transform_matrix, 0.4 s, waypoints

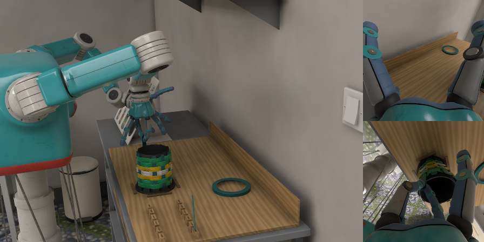R 367 -67 986, 1 -2 -100, 27 -96 2, 0, tips 0 -5 123, 80 0 120, 0 6 123, -79 0 120. L 511 142 1012, 70 -70 -14, -43 -57 70, 126, tips 0 94 109, 92 0 111, 0 -94 110, -95 0 109. Base. Camera -1 -1533 1492, 31 91 -29, 94 -34 -4
right matrix: 0.962 0.273 0.007 0.367 0.273 -0.962 -0.017 -0.067 0.002 0.018 -1.000 0.986; gripper: 0.000; thumb: 0.000 -0.005 0.123; index: 0.080 0.000 0.120; middle: 0.000 0.006 0.123; ring: -0.079 0.000 0.120
left matrix: 0.571 -0.434 0.697 0.511 0.423 -0.572 -0.703 0.142 0.703 0.697 -0.143 1.012; gripper: 0.126; thumb: 0.000 0.094 0.109; index: 0.092 0.000 0.111; middle: 0.000 -0.094 0.110; ring: -0.095 0.000 0.109
base: 0.000 0.000 0.000

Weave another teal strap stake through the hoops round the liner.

right matrix: 0.964 0.265 0.005 0.367 0.265 -0.964 0.006 -0.069 0.006 -0.005 -1.000 0.972; thumb: 0.000 0.001 0.120; index: 0.079 0.000 0.120; middle: 0.000 -0.002 0.118
left matrix: 0.575 -0.430 0.696 0.510 0.418 -0.577 -0.702 0.141 0.703 0.695 -0.152 1.012; thumb: 0.000 0.093 0.109; index: 0.094 0.000 0.109; middle: 0.000 -0.094 0.109; ring: -0.094 0.000 0.109
base: 0.000 0.000 -0.001
